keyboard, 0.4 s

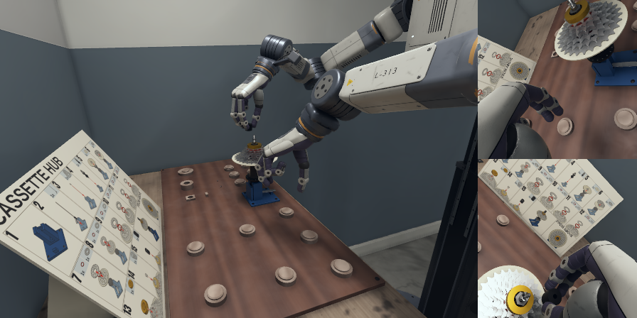R 21 148 699, -1 100 0, -87 -1 -48, 12, tips 16 32 124, 24 59 126, 6 60 125, -10 42 60, -22 41 54. L 90 247 508, 0 100 0, 85 0 -53, 61, tips 15 -8 124, 24 -85 125, 6 -85 125, -10 -40 66, -21 -39 60. Base. Camera 1210, -2 34 94, 100 5 0

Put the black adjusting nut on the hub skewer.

R> d11 r7 s15 q7 x12 thumb -1 -1 1 middle 0 0 1 ring -1 0 -1
